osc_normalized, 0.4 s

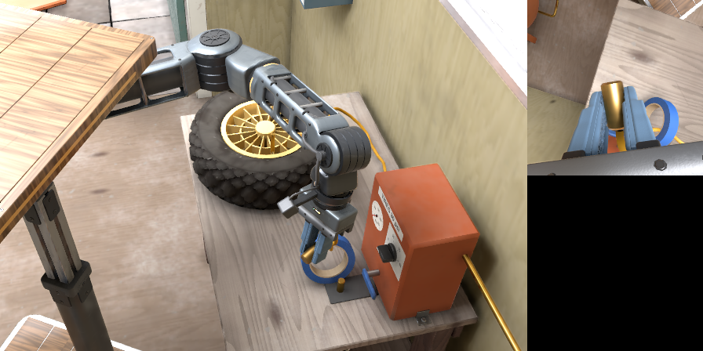R 341 -576 266, -18 10 -98, 47 88 0, 20. Camera -337 -725 1165, 66 24 -72, 34 -94 0

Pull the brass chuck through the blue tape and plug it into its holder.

[0.218, 0.100, -0.090, -0.110, -0.183, -0.054, 1.00]
